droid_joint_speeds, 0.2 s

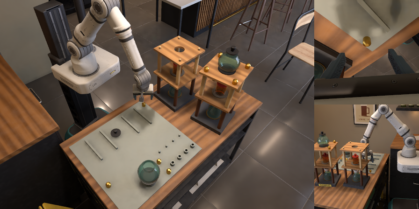R joints -3 34 122 23 36 34, 460 75 107, -19 22 -96, -77 -64 0, 84. Torso joints 545. Camera 1094 -644 1082, -40 55 -73, 79 61 2

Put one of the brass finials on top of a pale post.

[-0.03, 0.09, 0.03, 0.07, -0.10, -0.06, 0.60, 0.000]
